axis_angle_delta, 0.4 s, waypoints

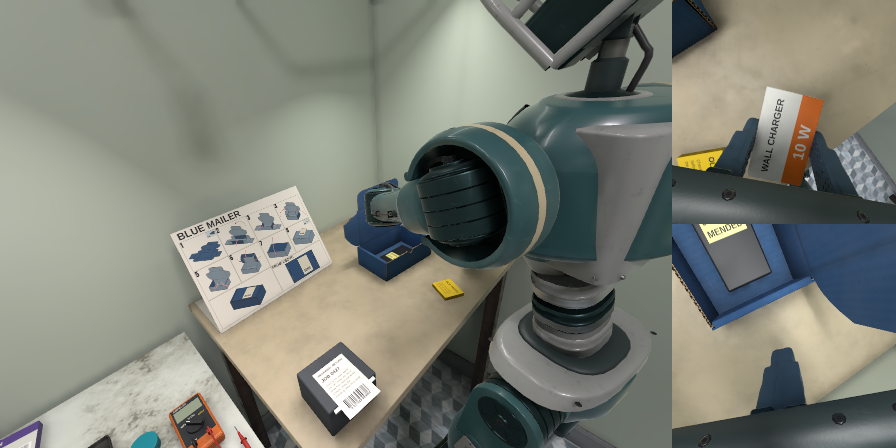R 518 -190 130, 27 3 -96, 96 -5 27, 0. L 319 -174 69, 18 -14 -97, -59 -81 0, 51. Base. Camera -188 521 615, 80 -39 -46, -48 -87 -10

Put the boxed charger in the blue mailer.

right position: 0.0 0.0 0.0; gripper: 0.0
left position: 4.9 5.9 4.2; rotation: 0.18 -0.28 -0.94 13.9; gripper: 4.2
base: 0.0 0.0 0.0
